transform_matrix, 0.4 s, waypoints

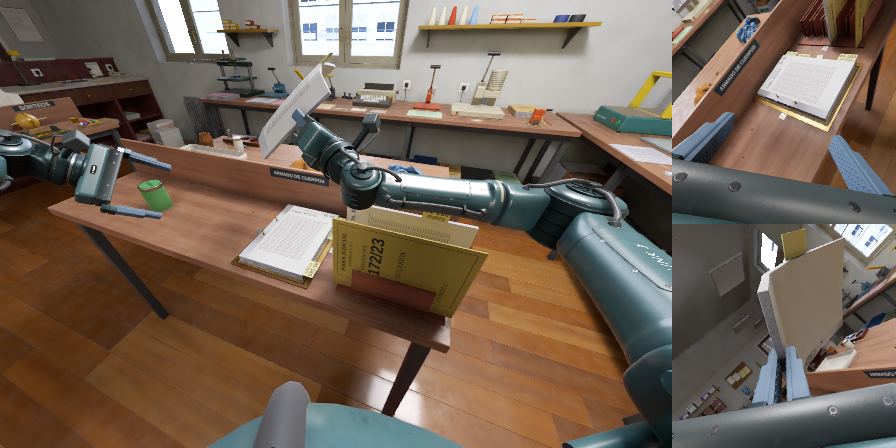R 614 -31 388, 88 37 29, 48 -67 -57, 7. L 637 302 243, 31 -75 -58, -82 9 -56, 110. Base. Head -10 38. Camera 115 -15 506, 78 -14 -62, -17 -99 0
right matrix: 0.018 0.475 0.880 0.614 -0.644 -0.668 0.374 -0.031 0.765 -0.573 0.293 0.388; gripper: 0.007
left matrix: -0.473 -0.825 0.310 0.637 -0.650 0.089 -0.755 0.302 0.595 -0.559 -0.578 0.243; gripper: 0.110
base: 0.000 0.000 0.000
head: -0.172 0.665

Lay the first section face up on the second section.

right matrix: -0.111 0.358 0.927 0.646 -0.824 -0.555 0.116 0.066 0.556 -0.750 0.357 0.367; gripper: 0.000
left matrix: -0.473 -0.824 0.310 0.637 -0.649 0.088 -0.755 0.302 0.595 -0.559 -0.577 0.243
